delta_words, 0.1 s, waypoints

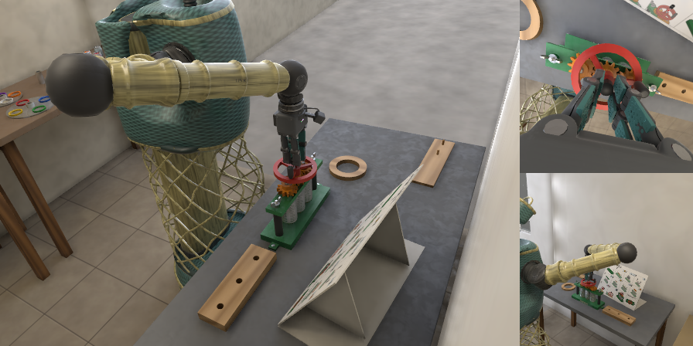R 33 640 942, 0 100 0, -50 0 -86, 18. Base. Camera 862, -6 59 81, 100 10 0

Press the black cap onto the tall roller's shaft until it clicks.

R left 1 down 7 tipaway 0 close 18 B500500500
